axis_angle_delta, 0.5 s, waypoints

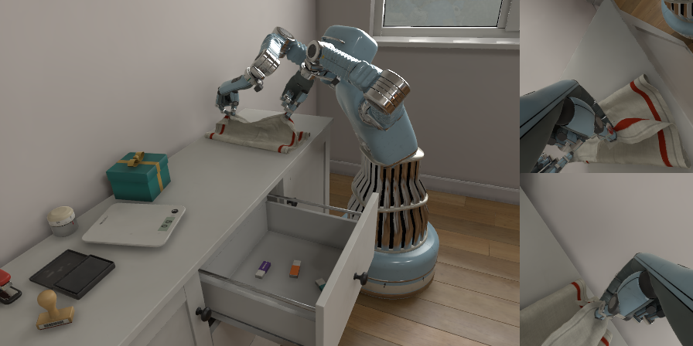R 667 18 323, -7 -19 -98, 94 -35 1, 0, tips 17 74 127, 19 89 126, 7 69 67, -10 65 58, -22 63 51. L 466 125 324, 63 41 -65, 0 84 54, 0, tips 18 -81 126, 18 -96 127, 7 -71 80, -9 -65 58, -22 -62 51. Camera 698 1405 806, -8 -88 -48, -99 13 -7

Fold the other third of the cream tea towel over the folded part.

right position: 2.1 2.0 4.3; rotation: 0.92 -0.33 -0.21 16.6; thumb: 0.0 1.3 -0.6; index: 0.3 -1.4 -0.5; middle: 0.0 0.0 -0.1; ring: 0.0 0.0 0.0; little: 0.0 -0.1 0.0
left position: 1.8 2.0 2.4; rotation: -0.30 0.24 0.92 22.0; thumb: -0.1 -1.1 -0.5; index: 0.3 1.6 -0.6; middle: 0.0 0.1 -0.3; ring: 0.0 0.0 0.0; little: 0.1 0.0 0.0
